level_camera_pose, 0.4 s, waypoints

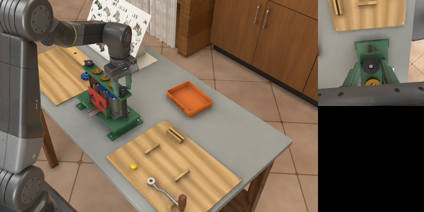R -123 797 944, 0 100 0, -74 0 -67, 44. Base. Camera 994, 1 68 73, 100 -1 0
R469699486500600500426500433044 B500500500

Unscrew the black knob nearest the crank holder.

R470699486500600500425500434000
